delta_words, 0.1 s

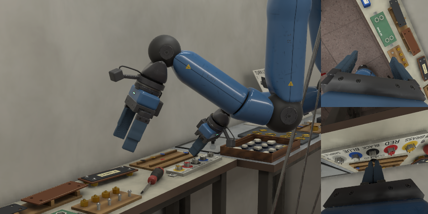R 115 448 1809, -52 77 37, -58 0 -81, 6. L -85 273 1218, -42 91 -4, -27 -8 96, 94. Base. Camera 504, 0 16 99, 100 1 0

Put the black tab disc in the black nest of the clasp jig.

R down 1 tipaway 0 close 2 L right 0 B500500500
